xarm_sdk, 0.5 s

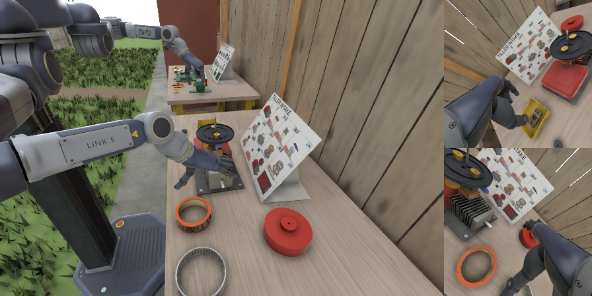R 422 -262 202, 0 0 -100, 97 23 0, 96, tips 15 -32 110, 21 127 110, 4 128 110, -13 128 107, -29 121 89. L 459 310 323, 0 0 -100, -91 41 0, 30, tips 15 -16 125, 15 -78 125, 7 -44 74, -10 -40 66, -21 -39 60. Base. Camera 380 -688 606, 18 81 -56, 98 -20 1
right.set_servo_cartesian([422.5, -262.2, 201.6, -179.9, -0.3, 103.2])
right.set_gripper_position(850)
right.move_thumb(14.7, -32.4, 109.8)
right.move_index(20.8, 126.7, 109.9)
right.move_middle(4.2, 128.2, 110.0)
right.move_ring(-12.8, 128.1, 107.1)
right.move_little(-29.2, 120.5, 88.7)
left.set_servo_cartesian([458.6, 310.1, 322.9, -180.0, -0.1, -114.5])
left.set_gripper_position(269)
left.move_thumb(14.8, -15.6, 124.7)
left.move_index(15.0, -78.2, 125.4)
left.move_middle(6.5, -43.7, 73.9)
left.move_ring(-10.2, -40.2, 66.3)
left.move_little(-21.0, -38.7, 59.5)
base.move(0.0, 0.0, 0.0)

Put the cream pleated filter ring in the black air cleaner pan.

right.set_servo_cartesian([388.6, -237.3, 102.9, -179.8, 0.2, 92.5])
right.move_thumb(14.8, -33.6, 108.9)
right.move_index(20.7, 127.2, 109.6)
right.move_middle(4.2, 127.3, 110.8)
right.move_ring(-12.7, 127.4, 106.6)
right.move_little(-29.7, 122.8, 85.6)
left.set_servo_cartesian([458.6, 310.1, 322.9, -179.9, -0.1, -114.5])
left.set_gripper_position(267)
left.move_thumb(14.8, -15.6, 124.8)
left.move_index(15.0, -77.7, 125.6)
left.move_middle(6.6, -43.9, 73.6)
left.move_ring(-10.3, -40.3, 66.2)
left.move_little(-20.9, -39.2, 59.3)
base.move(0.0, -0.1, 0.0)
